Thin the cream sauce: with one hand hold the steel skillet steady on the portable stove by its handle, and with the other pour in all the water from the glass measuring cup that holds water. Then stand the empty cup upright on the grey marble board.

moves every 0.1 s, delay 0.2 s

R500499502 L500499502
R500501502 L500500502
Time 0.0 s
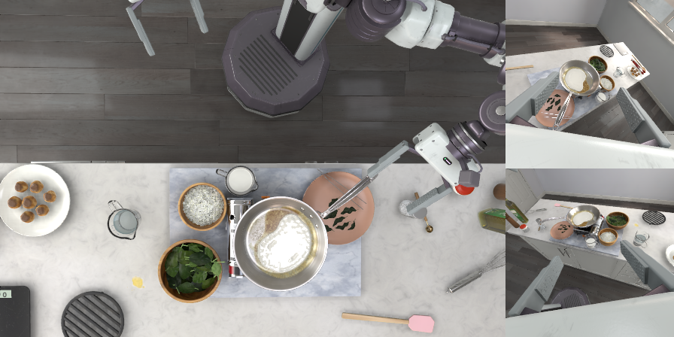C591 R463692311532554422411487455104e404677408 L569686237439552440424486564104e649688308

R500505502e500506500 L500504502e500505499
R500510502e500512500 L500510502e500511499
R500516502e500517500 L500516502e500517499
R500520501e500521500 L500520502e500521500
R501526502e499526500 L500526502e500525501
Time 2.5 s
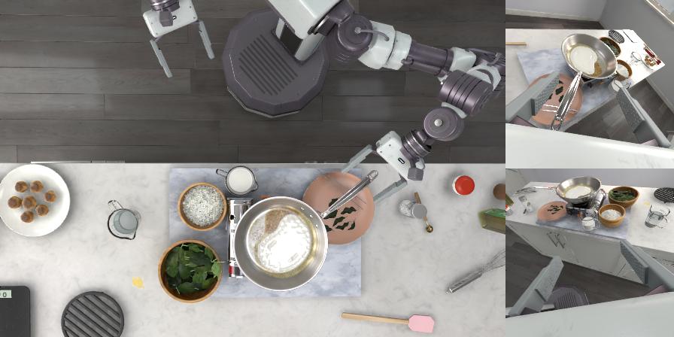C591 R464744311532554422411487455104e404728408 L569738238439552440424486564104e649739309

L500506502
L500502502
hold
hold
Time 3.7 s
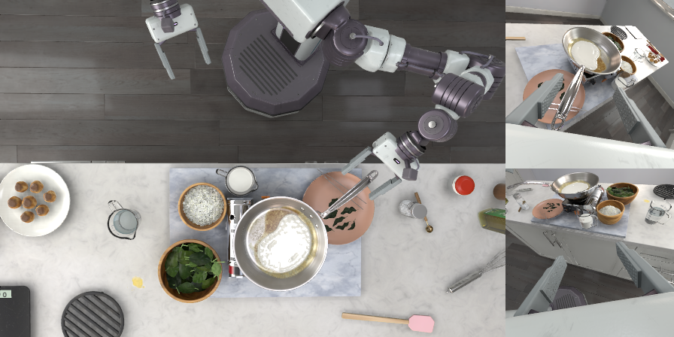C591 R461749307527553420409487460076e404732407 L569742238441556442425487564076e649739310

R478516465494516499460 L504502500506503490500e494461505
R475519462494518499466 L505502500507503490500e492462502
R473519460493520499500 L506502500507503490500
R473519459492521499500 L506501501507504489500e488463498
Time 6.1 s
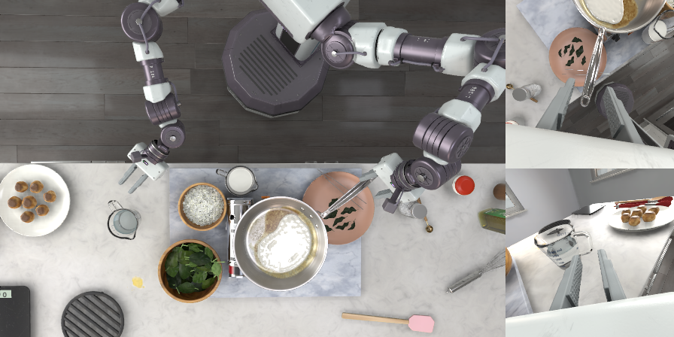C591 R407789229434521428426500568028e430756343 L578745236475594477433500574049e627690306

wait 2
L500499502
R500498502 L500499503
hold
L500498503
R500498502
hold
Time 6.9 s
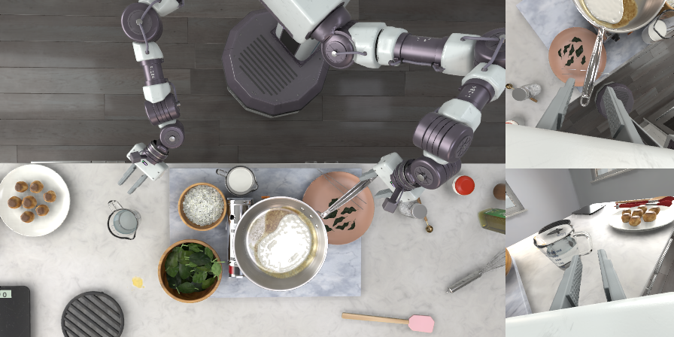C591 R407789229434521428426500567028e430756343 L578745237474594477433500574049e627690307

R500499502500501500495 L500499502500500500496
R499500500500500500500 L500501501
R497500497 L499504500
R492501494500498500500 L497510499
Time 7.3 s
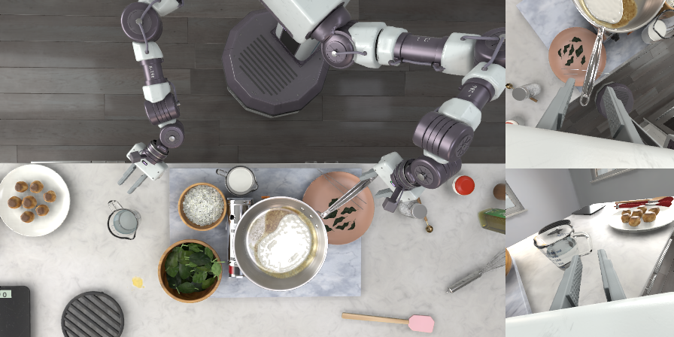C591 R406789229434521428426500568023e430756343 L578745237475594477433500574045e627690307

R488502490500497500500 L495515498
R485503487500496500500 L494519498
R485504485500496499500 L493521497
R486504486499497499500 L493521497
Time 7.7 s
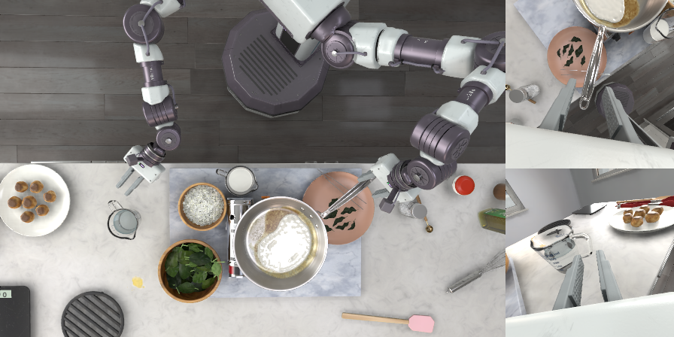C591 R402790224436521426424500565023e432756341 L576750236475594477433500574045e628693304

R487504487 L493521497500501500500
R488503487500499500500 L493521497
R488503487 L493521497
R490502489 L494517498
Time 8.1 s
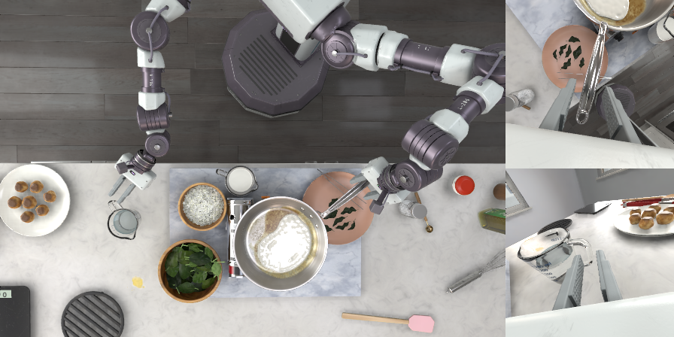C591 R397792218439521424422501563023e438759336 L573759234475594477434500575045e630698299

R493502492 L496512499
R496500497 L498506501
hold
hold
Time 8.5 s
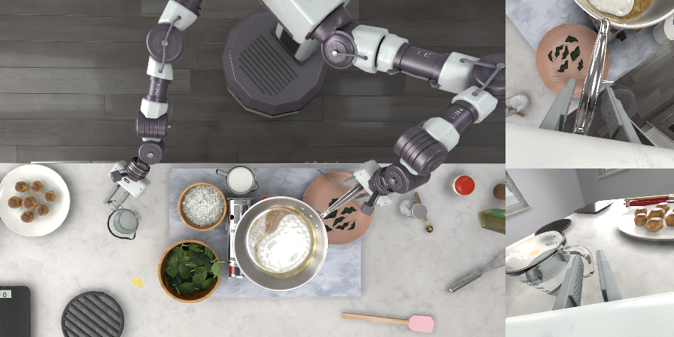C591 R394793214439521424422500563023e447762331 L572764232474594478434500575045e630700296

L500498502500500500460
R500499503 L500499501500500500460
L501499501500500500460
L500499501500500500464
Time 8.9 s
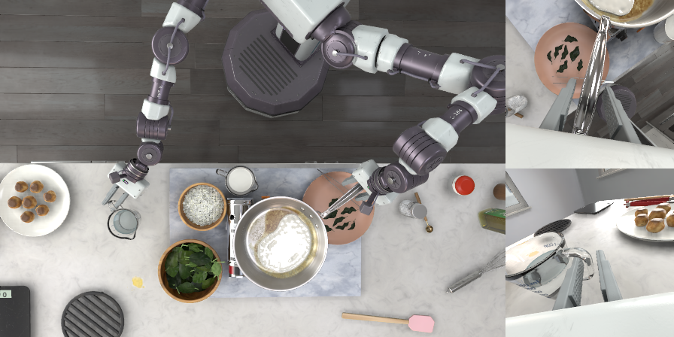C591 R393793214439521424422500563023e448762331 L571765233474594478434500575040e630700296

hold
L500499502
hold
hold
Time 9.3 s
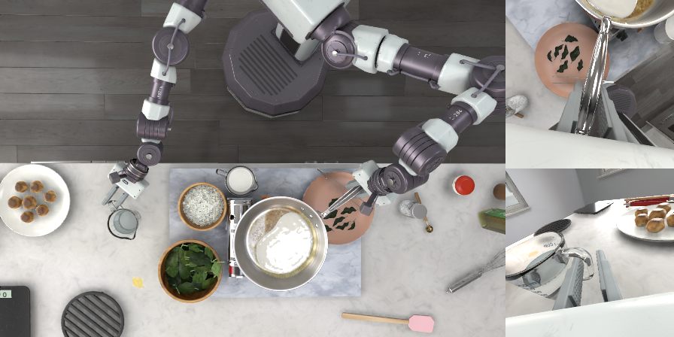C591 R393793214439521424422500563023e448762330 L572765232474594478434500575024e630700295

hold
hold
R501498503500500500477
hold
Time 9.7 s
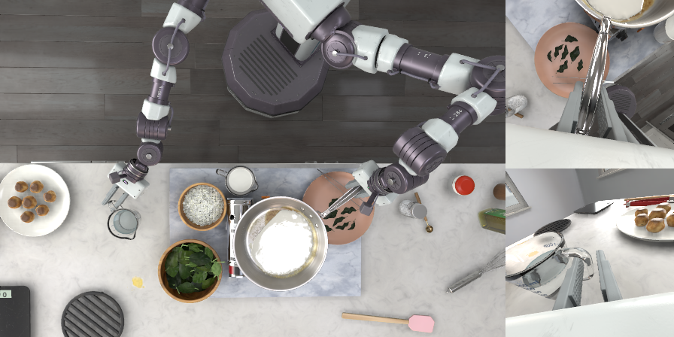C591 R393793214439521424422500563023e448762331 L572765232474594478434500575023e630701296

hold
hold
hold
R500499504500500501500
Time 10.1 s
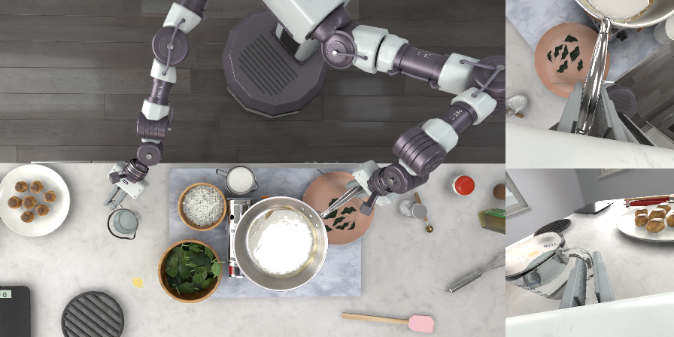C591 R393793214439521424422501563013e448762331 L572765232474594478434500575023e630701296

R500500504
hold
hold
hold
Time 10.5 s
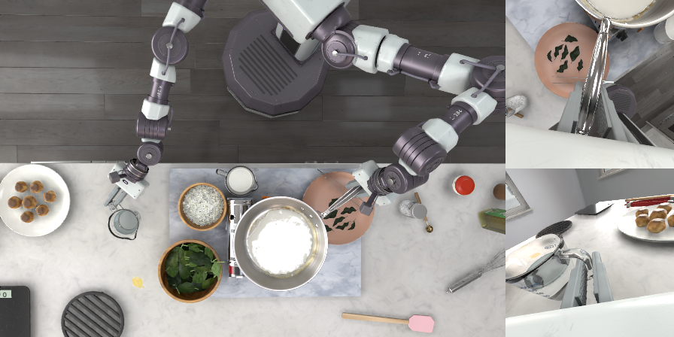C591 R394792213439520423422503563010e447762331 L572765232474594478434500575023e630700295

hold
hold
hold
hold
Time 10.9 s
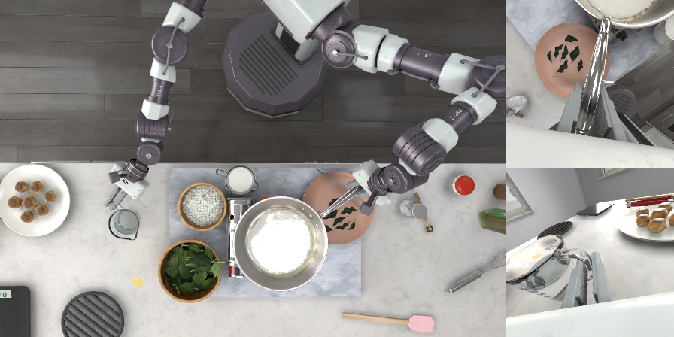C591 R394792213439520423422504563009e447762331 L572765232474594478434500575023e630700295

hold
hold
hold
hold
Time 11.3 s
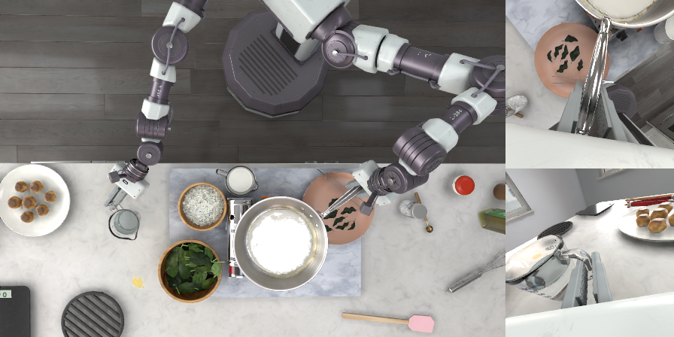C591 R394792213439520423422504563009e447762331 L572765232474594478434500575023e630700295

hold
hold
hold
hold
